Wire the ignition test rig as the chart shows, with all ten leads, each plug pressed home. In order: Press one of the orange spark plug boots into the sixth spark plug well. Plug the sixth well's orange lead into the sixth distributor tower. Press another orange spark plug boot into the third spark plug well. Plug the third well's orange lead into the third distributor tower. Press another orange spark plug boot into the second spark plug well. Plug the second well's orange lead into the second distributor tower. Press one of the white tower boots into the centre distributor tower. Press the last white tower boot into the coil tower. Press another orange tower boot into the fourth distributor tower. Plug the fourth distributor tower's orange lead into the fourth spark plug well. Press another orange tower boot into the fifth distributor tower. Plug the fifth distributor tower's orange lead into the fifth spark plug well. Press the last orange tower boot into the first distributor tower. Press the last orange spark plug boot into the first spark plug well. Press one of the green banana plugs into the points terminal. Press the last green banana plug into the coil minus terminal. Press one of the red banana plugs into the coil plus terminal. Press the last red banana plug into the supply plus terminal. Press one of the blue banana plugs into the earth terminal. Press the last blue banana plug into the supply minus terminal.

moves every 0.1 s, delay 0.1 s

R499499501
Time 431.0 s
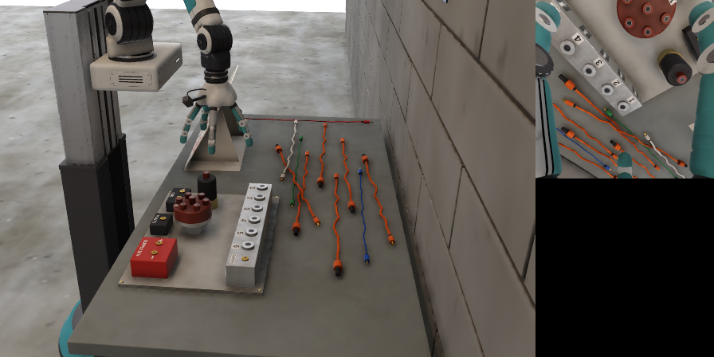C525 R465640613500600500509500600158t500410647i585472647m553573647r447573647l415472647e420504667

R494494506501499499500
R486485515502497498500
R479477524503495498500
R474472530504493497500
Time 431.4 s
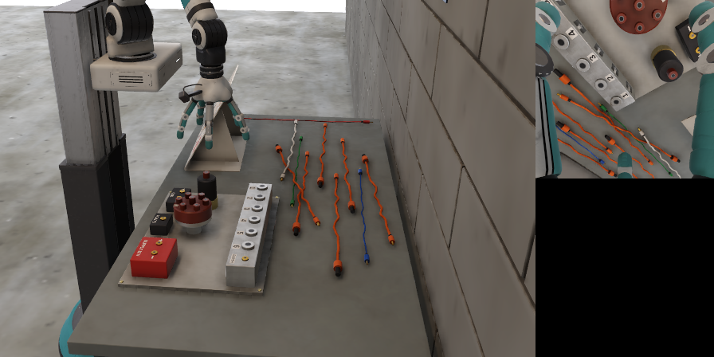C525 R460634618502600503505497600158t500410647i585472647m553573647r447573647l415472647e414500673

R472470532505492497500
R472470532506492497500
R472470532506492497500
R472470532506492497500
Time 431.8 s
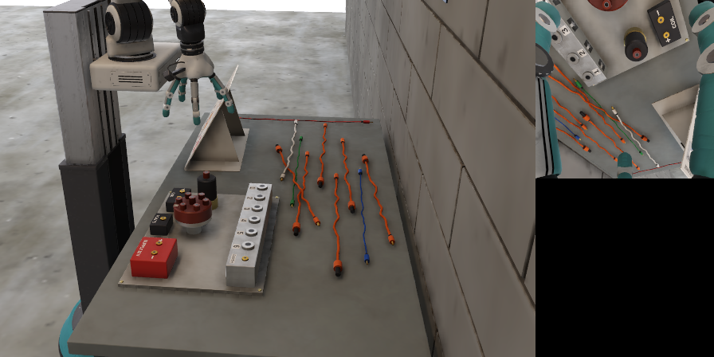C525 R450623631506599509494491599158t500410647i585472647m553573647r447573647l415472647e403495685

R473470532506493497500
R474471531506493497500
R480479522505495498500
R491490510
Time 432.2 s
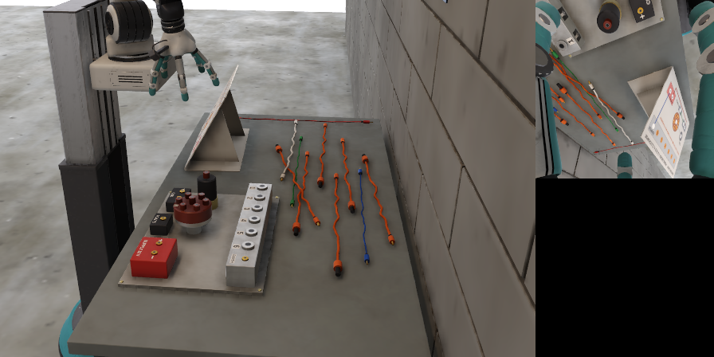C525 R438610645510598517483484597158t500410647i585472647m553573647r447573647l415472647e388494707

R499498501501499501500
hold
hold
hold
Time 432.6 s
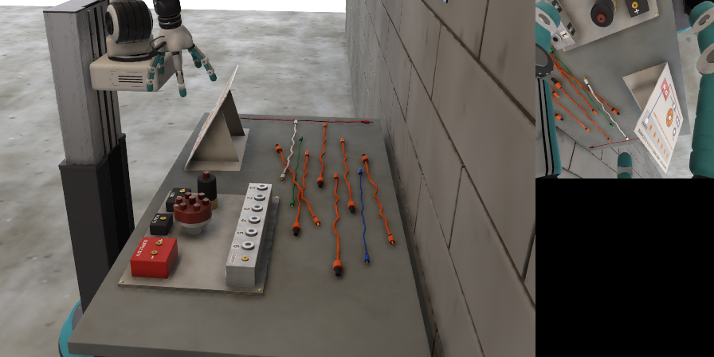C525 R438610645509598518482484597158t500410647i585472647m553573647r447573647l415472647e388494707

B500498500
B501489500
B503475500
B506460500
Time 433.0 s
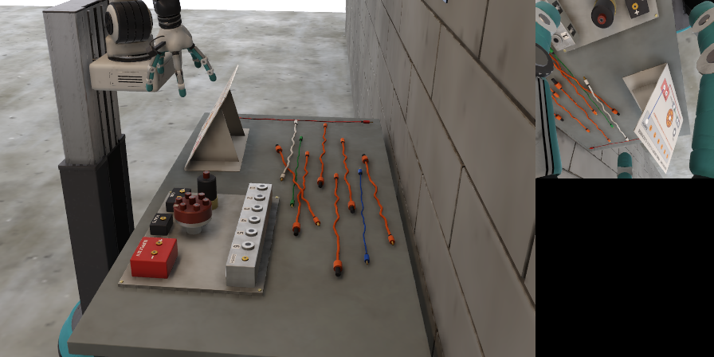C525 R438609642509598518482484597158t500410647i585472647m553573647r447573647l415472647e388494702

B507452501
B506452501
B505461500
B503476500
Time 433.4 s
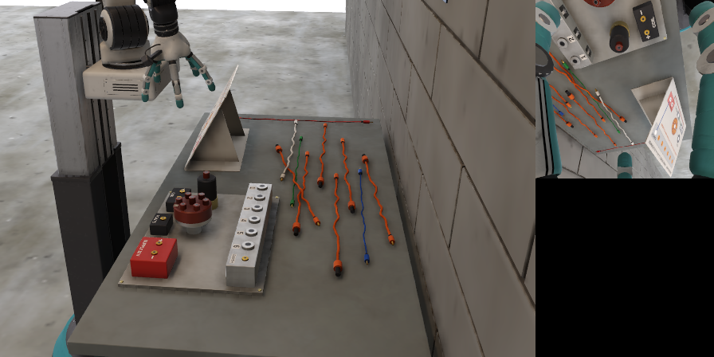C525 R439610619509598519482483597158t500410647i585472647m553573647r447573647l415472647e389494683

hold
hold
hold
hold
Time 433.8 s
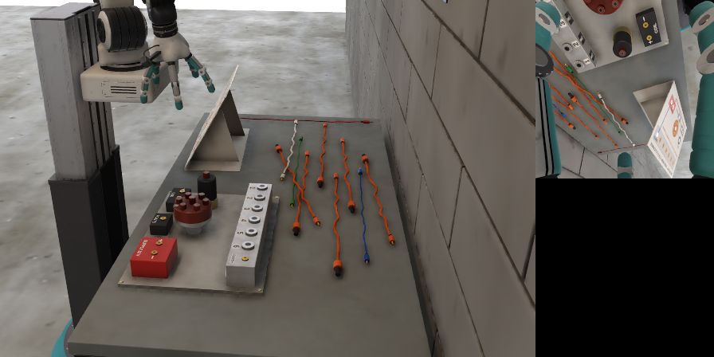C525 R439610620509598518482484597158t500410647i585472647m553573647r447573647l415472647e389494681

hold
hold
hold
hold
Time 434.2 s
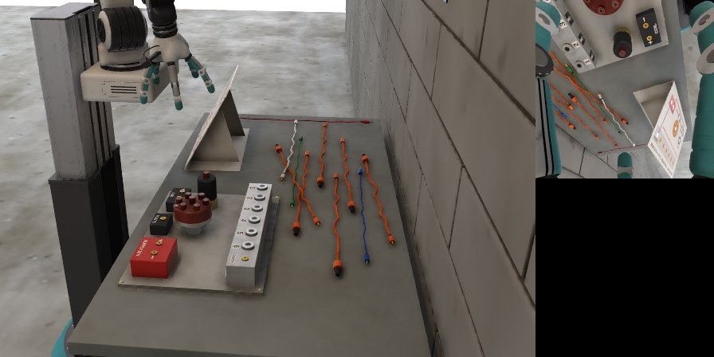C525 R439610619509598518482483597158t500410647i585472647m553573647r447573647l415472647e389494681

R512508495497501500500t500501500i499500500m499499500r501499500l501500500
R526517488495502501500t500504500i496501500m497496500r503496500l504501500
R536524483493503501500t500508500i493502500m496494500r504494500l507502500
R540526481492503500500t500510500i491503500m495492500r505492500l509503500
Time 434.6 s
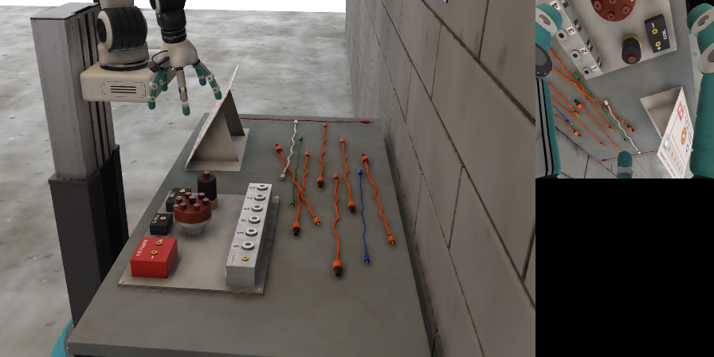C525 R448616615508599512484489598154t500415647i581473647m550569647r450569647l419473647e394493672

R541527481491503500500t500510500i490503500m494492500r506492500l510503500
R541527481491503500500t500508500i490504500m494492500r506492500l510504500
R541527482491503500500t500506500i490504500m494492500r506492500l510504500
R540527482491504500500t500505500i490504500m494491500r506491500l510504500
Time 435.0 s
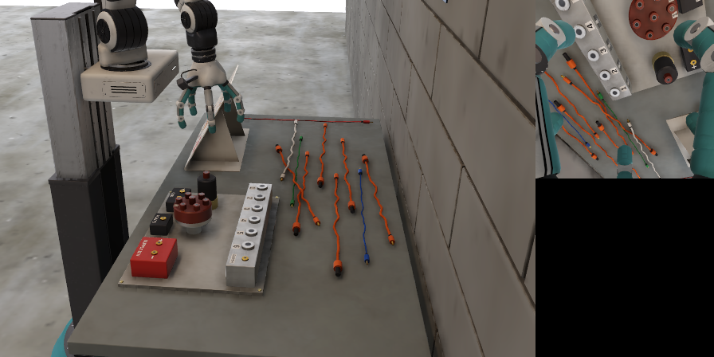C525 R464627607507600501488500599132t500425647i570477647m544560647r457560647l430477647e405495661

R540527481491504500500t500506500i490503500m494491500r506491500l510503500
R541527481491503500500t500507500i490503500m493491500r506491500l510503500
R541527481491503500500t500508500i489503500m493491500r507491500l511503500
R541527482491503500500t500508500i489503500m493491500r507491500l511503500
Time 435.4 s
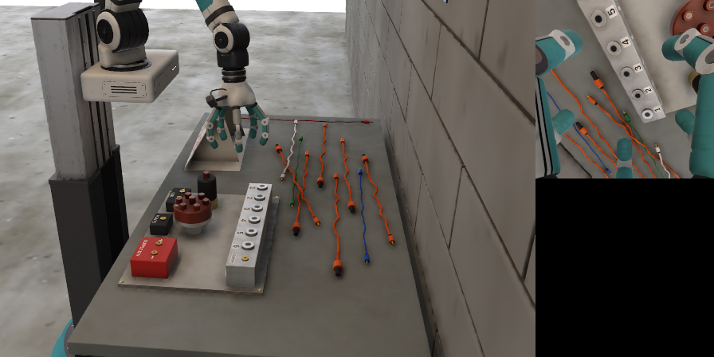C525 R484640598505599487493514599107t500435647i556482647m535548647r465548647l444482647e426503648

R540526482490503500500t500508500i489503500m493491500r507491500l511503500
R540526482490503500500t500508500i489504500m493491500r507491500l511504500
R540527481491503500500t500508500i489504500m493491500r507491500l511504500
R540528481491504500500t500509500i489504500m493490500r507490500l511504500
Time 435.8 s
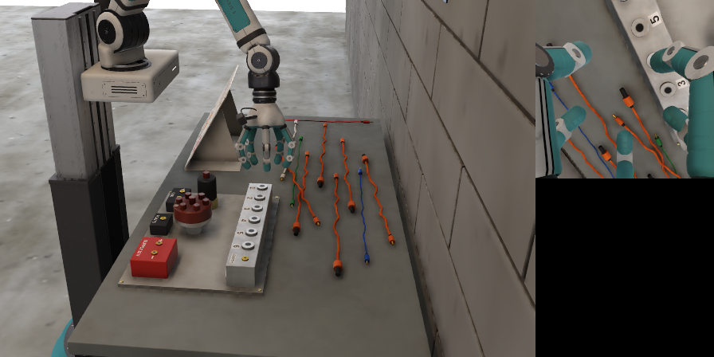C525 R499650591503597475497525597085t500443647i545485647m528538647r472539647l455485647e439511643

R540527481491504500500t500510500i489504500m493490500r507490500l511504500
R539527481491503501500t500511500i489503500m494491500r507491500l511503500
R539527481490503501500t500511499i494502499m497495499r504495499l506502499
R539528481490503500500t500511499i496501499m498497499r503497499l504501499
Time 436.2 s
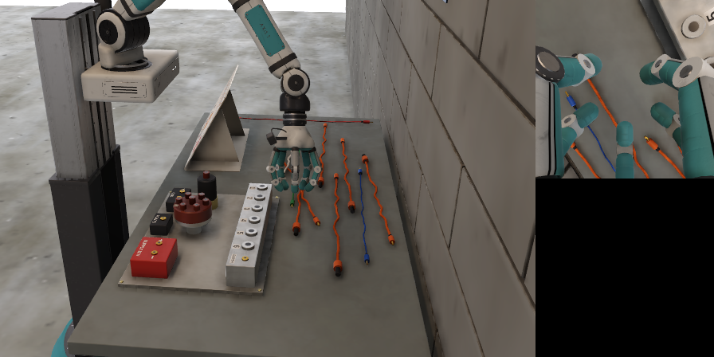C525 R517663583500593463501537593059t500456647i532489647m520527647r480527647l468489647e455527639

R540528482491503500500t500511500
R539529482491503500500t500505498i490503496m493491496r506491496l510503496
R537531482490503500500t500499500i499500500m499500500r500499500l501500500
R534533483491503500500t500501500m501501501
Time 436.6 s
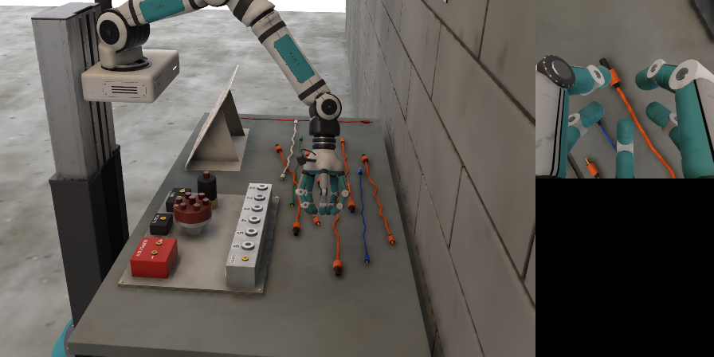C525 R536677574496587450505550587042t500466645i526491645m516522645r484522645l474492645e470554637

R524534488493502500500t500505499i496501499m498497499r502497499l504501499
R513532493495501500500t500515494i482506491m489484491r512484491l518506491
R505519497t500500501i502500501m501502501r499502501l498500501
R501505499499500499500t500497502
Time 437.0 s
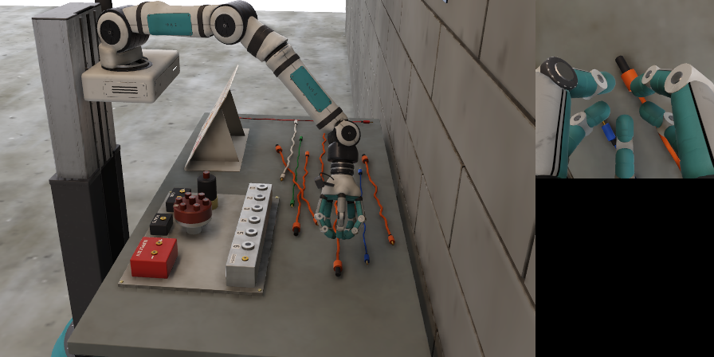C525 R543690570494583445506556583025t500475643i518494642m511515642r489515642l482494642e475573637

Rm507510505
Rt500498501
hold
hold
hold
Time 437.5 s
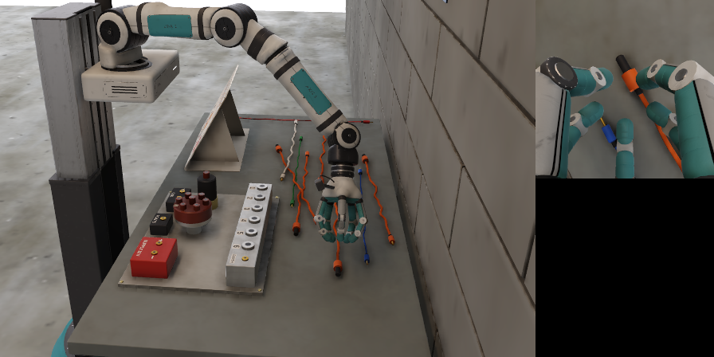C525 R544690570495583444507556583046t500469646i529491647m518525647r482525647l471491647e475572637

R498498500
hold
hold
hold
R498512493500499500500
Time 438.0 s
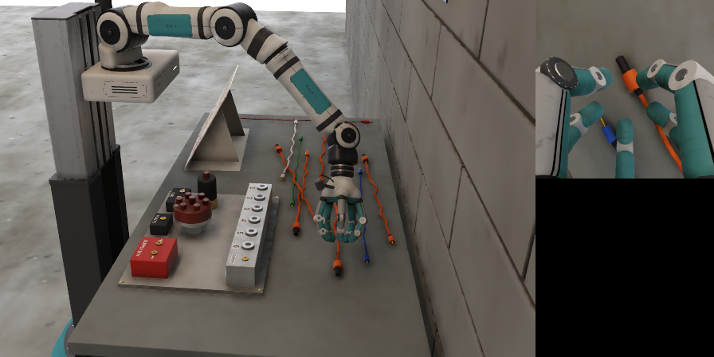C525 R543690570495583444507556583046t500469646i529491647m518525647r482525647l471491647e475572637

R497524486500498500500
R496527485500498500500
R499520489
R499514495
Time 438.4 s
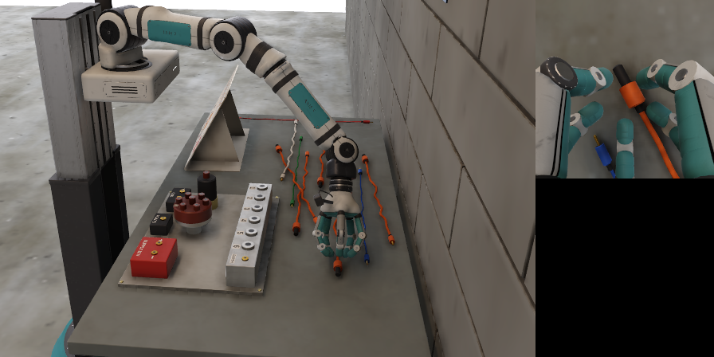C525 R543699565496583444505556583046t500469646i529491647m518525647r482525647l471491647e474581634

R498509499
R499506500
R499504500
R499501500
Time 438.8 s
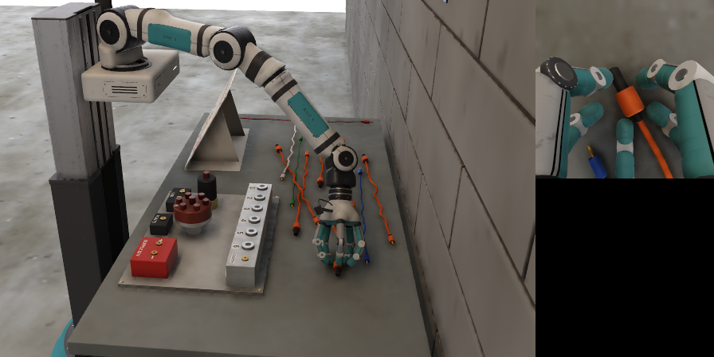C525 R543704564496583444505556583046t500469646i529491647m518525647r482525647l471491647e474586634

R499500501t500501500i498500500m499499500r501499500l502500500
Rt500505500i495501500m497496500r503496500l505501500
R499500502
R499500502t500505500i495502500m497496500r503496500l505502500
R499500503t500505500i495502500m497496500r503496500l505502500
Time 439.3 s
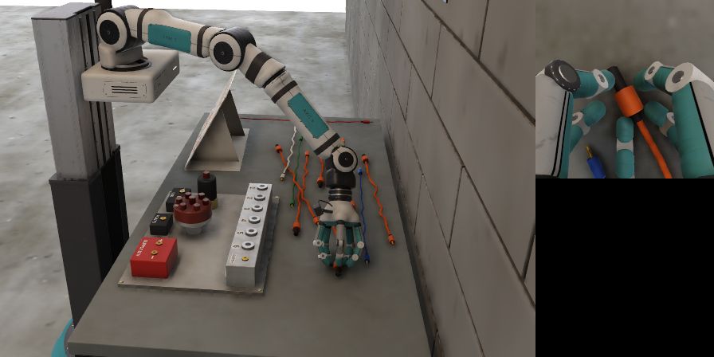C525 R543704564496583444505556583037t500473646i525492647m516522647r485521646l475492647e474587634

R499501503t500505500i495502500m497496500r503496500l505502500
Rt500505500i495502500m497496500r503496500l505502500
R499500502t500505500i495502500m497496500r503496500l505502500
R499500503t500505500i495502500m500501500r500501500l505502500
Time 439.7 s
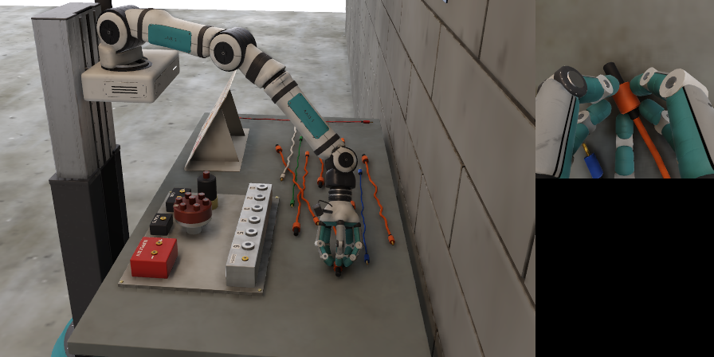C525 R543705565496583444505556583028t500478646i520494647m513518647r487518647l480494647e474587634

R499501503t500503500i495502500l505502500
Rt500499500i494502500r499502500l506502500
R499501502i494502499l506502499
Rt500504499i496501498m498498499r502498499l503501498
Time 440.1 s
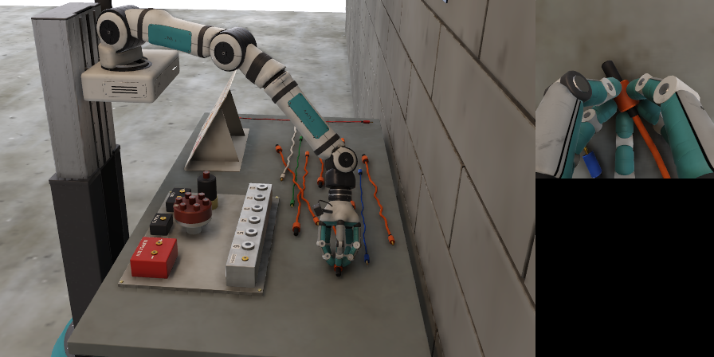C525 R543705566496583444505556583025t500481647i515495647m513517646r487517646l485496647e474587634

Rt500508496i491503494m495494496r505494496l508503494
Rt500508497
Rt500506497m496495497r504495497l508502495
hold
R498500501i493502496
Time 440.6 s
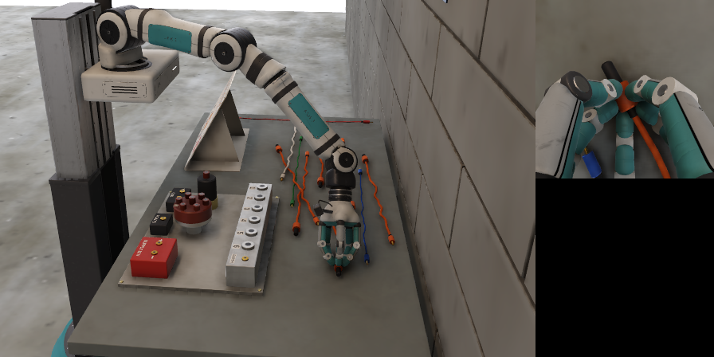C525 R543705566496583444505556583021t500483646i513496646m511515645r489515645l486496646e474588635

R498496501
R498492501
R499485501
R500480500
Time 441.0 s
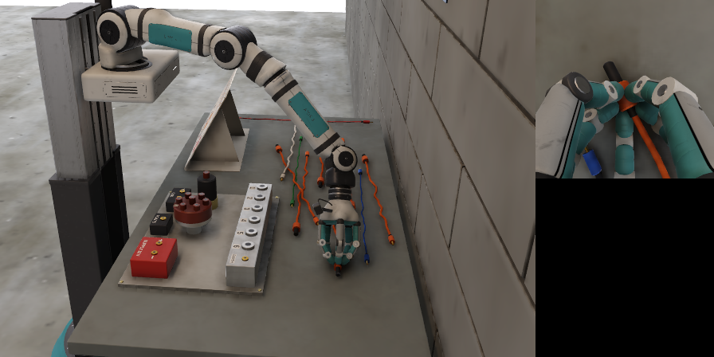C525 R543703566496583444505556583019t500485645i513496646m511515645r489515645l487496646e474584635

R499475500
R499473500
R499481500
Rl506502497
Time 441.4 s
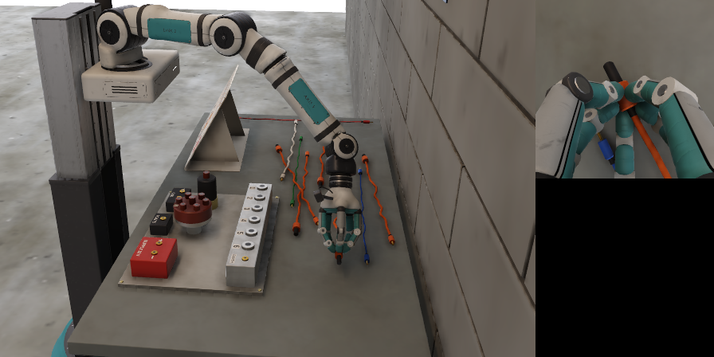C525 R543694566497583444505556583019t500485645i513496646m511515645r489515645l487496646e474576635

hold
hold
hold
R498482504501501499500
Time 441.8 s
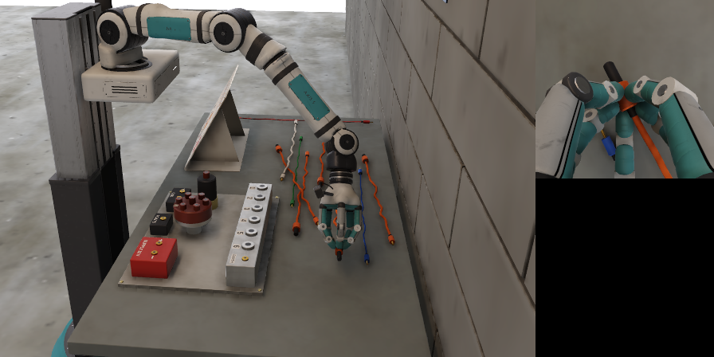C525 R543693566496583444505556583019t500485645i513496646m511515645r489515645l487496646e474575635

R497464509502503498500
R497452515505505496500
R495451521507507496500
R495449524507508495500
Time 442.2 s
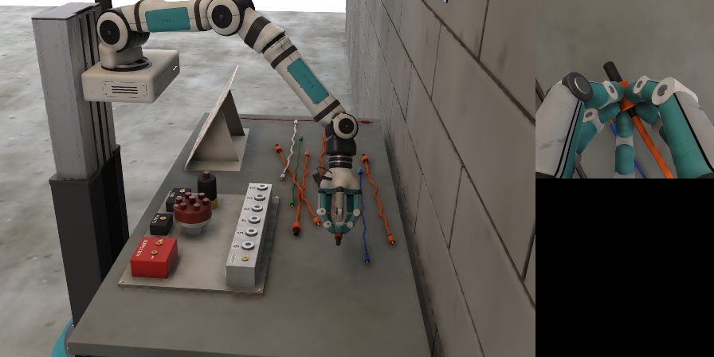C525 R542678571497586448512551585019t500485645i513496646m511515645r489515645l488496646e471557637

R494449526508509495500
R494449526508509495500
R494449526508509496500
R494449526508509496500
